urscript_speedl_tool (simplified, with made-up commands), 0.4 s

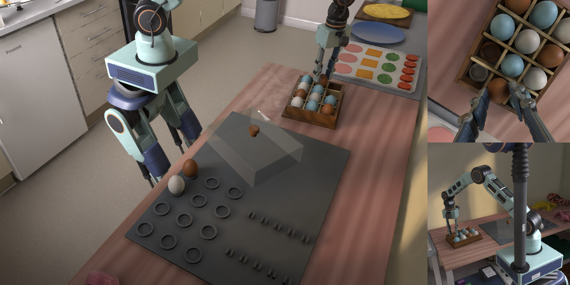R 393 637 1063, 0 100 0, -93 1 -37, 38. Base. Camera 720, 0 67 74, 100 0 0

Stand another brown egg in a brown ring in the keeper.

speedl(in_tool([-0.002, 0.000, 0.031, 0.00, 0.00, 0.00]), a=5)
rq_move(188)
set_base([0.000, 0.000, 0.000])
